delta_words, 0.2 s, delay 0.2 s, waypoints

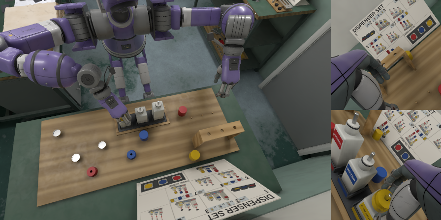R -145 655 274, -1 100 0, 71 1 -71, 46, tips 15 16 124, 24 78 126, 6 77 125, -10 40 65. L 252 526 357, 0 100 0, -8 0 100, 50, tips 15 -14 124, 23 -80 126, 7 -80 125, -10 -40 66. Base. Camera 766, 6 90 42, 100 -7 0

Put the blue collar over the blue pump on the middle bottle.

R right 1 up 1 near 2 ccw 38 tipright 1 open 1t500501500i500500500r500500500 L right 0 tipaway 0 open 1t500501500i500500500m500500500r500500500 B500500500
